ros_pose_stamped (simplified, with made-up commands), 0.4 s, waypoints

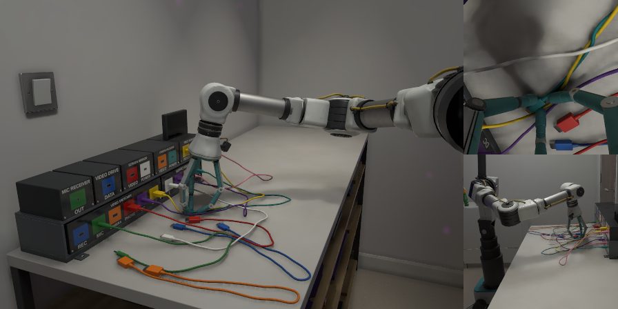R 641 -247 12, 21 12 -97, -68 73 -5, 16, tips 0 -12 199, 16 9 196, -11 7 200. Base. Camera 199 549 393, 37 -89 -25, -93 -38 -1
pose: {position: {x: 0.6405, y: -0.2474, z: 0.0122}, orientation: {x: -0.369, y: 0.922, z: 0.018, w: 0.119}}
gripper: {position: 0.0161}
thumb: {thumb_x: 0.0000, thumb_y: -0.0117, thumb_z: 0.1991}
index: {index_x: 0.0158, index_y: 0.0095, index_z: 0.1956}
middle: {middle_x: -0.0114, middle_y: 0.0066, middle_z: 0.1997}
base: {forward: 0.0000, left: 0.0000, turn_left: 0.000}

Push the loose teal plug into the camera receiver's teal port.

pose: {position: {x: 0.6445, y: -0.2509, z: 0.0127}, orientation: {x: -0.365, y: 0.923, z: 0.014, w: 0.123}}
gripper: {position: 0.0005}
thumb: {thumb_x: 0.0000, thumb_y: -0.0053, thumb_z: 0.1969}
index: {index_x: 0.0127, index_y: 0.0075, index_z: 0.1966}
middle: {middle_x: -0.0010, middle_y: 0.0009, middle_z: 0.1966}
base: {forward: 0.0001, left: 0.0000, turn_left: 0.000}
